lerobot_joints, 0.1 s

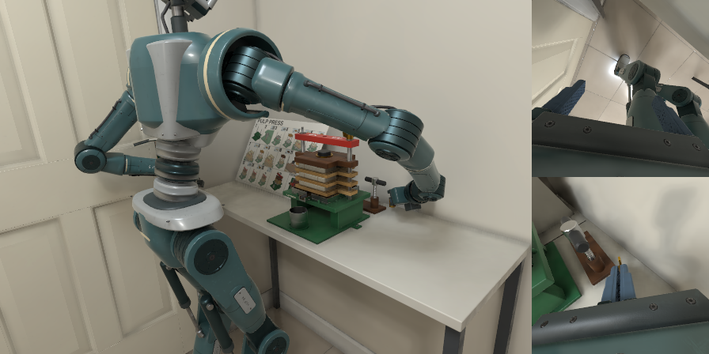R joints 54 49 -91 59 -12 38 -111, 562 -265 816, 45 73 -51, 85 -52 0, 3. L joints -49 19 2 124 -159 76 -156, 119 270 716, -3 -11 -99, 29 -95 9, 110. Torso joints 453. Base. Camera -377 -803 1239, 59 75 -30, 77 -63 -7
{"right_j1.pos": 54.5, "right_j2.pos": 48.9, "right_j3.pos": -91.2, "right_j4.pos": 58.8, "right_j5.pos": -12.4, "right_j6.pos": 38.4, "right_j7.pos": -110.6, "right_grip.pos": 2, "left_j1.pos": -48.6, "left_j2.pos": 19.1, "left_j3.pos": 2.5, "left_j4.pos": 124.3, "left_j5.pos": -158.6, "left_j6.pos": 75.8, "left_j7.pos": -155.9, "left_grip.pos": 100, "t1.pos": 452.8, "forward.pos": 0.0, "left.pos": 0.0, "turn_left.pos": 0.0}

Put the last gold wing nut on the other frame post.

{"right_j1.pos": 51.6, "right_j2.pos": 54.7, "right_j3.pos": -89.2, "right_j4.pos": 61.9, "right_j5.pos": -11.7, "right_j6.pos": 41.0, "right_j7.pos": -113.3, "right_grip.pos": 0, "left_j1.pos": -48.6, "left_j2.pos": 19.1, "left_j3.pos": 2.5, "left_j4.pos": 124.2, "left_j5.pos": -158.6, "left_j6.pos": 75.8, "left_j7.pos": -155.9, "left_grip.pos": 100, "t1.pos": 452.8, "forward.pos": -0.1, "left.pos": 0.0, "turn_left.pos": 0.0}
